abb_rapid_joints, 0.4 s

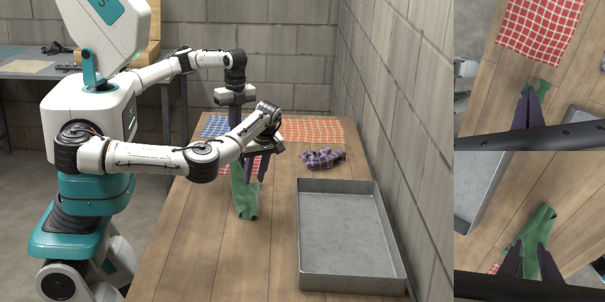R joints 85 4 -78 63 95 -87 -54, 503 71 104, -12 29 -95, -92 -38 0, 36. L joints 101 47 -84 103 101 -102 -8, 445 220 187, 0 0 -100, 91 42 0, 2. Torso joints 330. Base. Camera 432 -1441 876, -1 91 -41, 100 1 0
T_ROB_R: MoveAbsJ [84.6,4.4,-77.6,63.5,94.9,-87.5,-53.8], vmax, fine, tool0;
T_ROB_R: g_MoveTo 36.0;
T_ROB_L: MoveAbsJ [100.9,47.3,-83.8,103.2,100.6,-102.1,-8.0], vmax, fine, tool0;
T_ROB_L: g_MoveTo 1.9;
Set_torso [330.2];
Set_base [0.0,0.0,0.0];

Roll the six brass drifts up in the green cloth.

T_ROB_R: MoveAbsJ [82.8,-1.8,-77.8,54.7,94.5,-86.9,-63.6], vmax, fine, tool0;
T_ROB_L: MoveAbsJ [101.0,47.2,-83.8,103.1,100.6,-102.2,-8.0], vmax, fine, tool0;
T_ROB_L: g_MoveTo 3.1;
Set_base [-0.1,0.0,0.0];
